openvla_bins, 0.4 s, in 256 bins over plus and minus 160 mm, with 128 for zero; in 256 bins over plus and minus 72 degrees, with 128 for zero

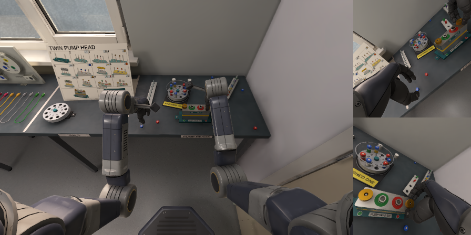R 156 -60 724, 0 61 79, 34 -74 58, 31, tips 14 24 124, 23 69 125, 6 70 125, -10 40 66, -22 40 59. L -140 -2 639, -1 62 78, -14 78 -62, 31, tips 15 -24 124, 24 -70 125, 6 -70 125, -10 -40 66, -22 -39 59. Base. Head 0 52. Camera 636, 0 -61 -79

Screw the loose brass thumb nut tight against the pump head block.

128 128 128 128 91 80 82 128 128 128 128 128 128 128 128 128 128 128 128 128 128 128 128 128 128 128 128 128 82 128 128 128 128 128 128 128 128 128 128 128 128 128 128 128 128 128 128 128 128
